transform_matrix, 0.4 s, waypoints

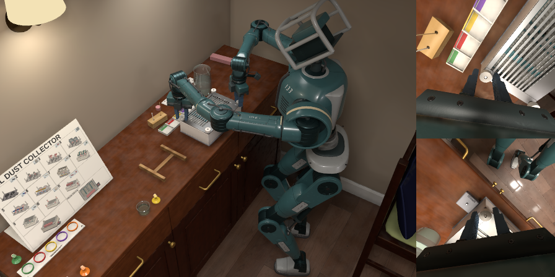R 334 -151 89, 0 0 -100, -51 86 0, 31. L 573 -11 91, 1 0 -100, -100 9 -1, 31. Base. Camera 169 1394 1359, 15 -70 -70, -99 -17 -4
right matrix: -0.857 -0.515 -0.002 0.334 -0.515 0.857 -0.001 -0.151 0.003 0.000 -1.000 0.089; gripper: 0.031
left matrix: -0.086 -0.996 0.006 0.573 -0.996 0.086 0.002 -0.011 -0.002 -0.006 -1.000 0.091; gripper: 0.031
base: 0.000 0.000 0.000

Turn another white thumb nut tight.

right matrix: -0.182 -0.983 0.000 0.335 -0.983 0.182 -0.001 -0.151 0.001 0.000 -1.000 0.089
left matrix: 0.716 -0.698 0.007 0.573 -0.698 -0.716 0.001 -0.011 0.005 -0.005 -1.000 0.091
